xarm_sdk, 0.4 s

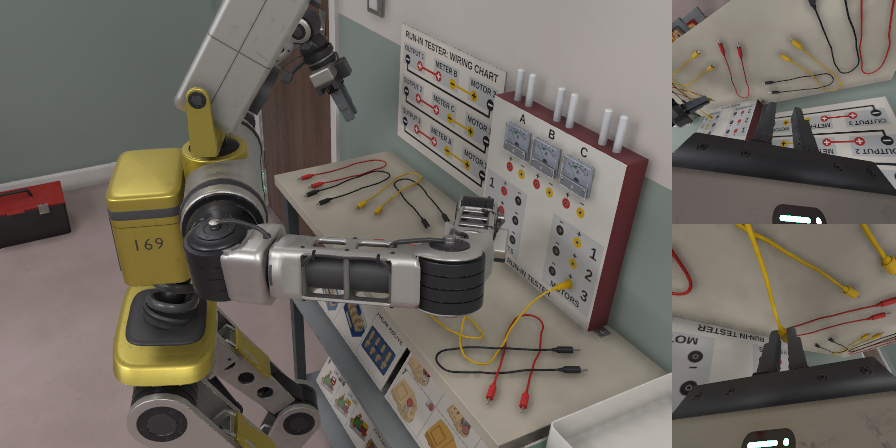R 496 30 73, 22 53 -82, -92 38 0, 11. L 312 387 244, 44 -15 -88, 31 95 0, 23. Base. Camera 111 -972 798, 10 85 -52, 99 -13 -1
right.set_servo_cartesian([495.7, 30.1, 73.1, -180.0, 35.2, -112.6])
right.set_gripper_position(84)
left.set_servo_cartesian([312.0, 386.9, 243.8, -180.0, 27.9, 161.7])
left.set_gripper_position(176)
base.move(0.0, 0.0, 0.0)

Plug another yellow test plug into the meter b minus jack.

right.set_servo_cartesian([527.0, 14.0, 167.6, -180.0, 34.8, -144.4])
right.set_gripper_position(4)
left.set_servo_cartesian([311.9, 387.2, 243.9, -179.9, 27.9, 161.8])
base.move(0.1, 0.1, 0.0)
